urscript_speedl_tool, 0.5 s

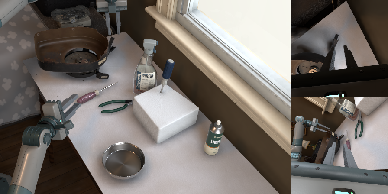R -180 1032 1044, 33 25 91, 23 92 -33, 25. L -66 1040 1518, 9 100 1, 99 -9 10, 30. Camera 1160, 5 69 72, 100 -7 0

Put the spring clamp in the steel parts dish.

speedl(in_tool([0.000, 0.000, 0.000, 0.00, 0.00, 0.00]), a=5) # right
rq_move(205) # right
speedl(in_tool([0.021, -0.016, 0.032, 0.08, 0.02, 0.64]), a=5) # left
rq_move(183) # left
